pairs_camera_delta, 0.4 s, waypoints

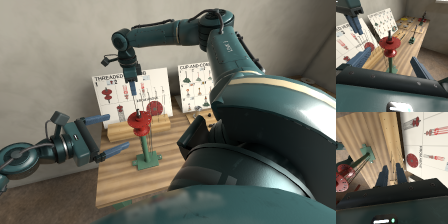R -152 -94 637, 0 73 69, -26 -66 70, 22. L -163 58 443, 67 -20 72, 63 66 -40, 110. Base. Head -55 43. Camera 658, 0 -73 -68

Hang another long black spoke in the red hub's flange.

R: position x=+0 y=+11 z=+9 | base forward=+0 left=+0 turn_left=+0.0 | head pan=+0.1 tilt=+0.0
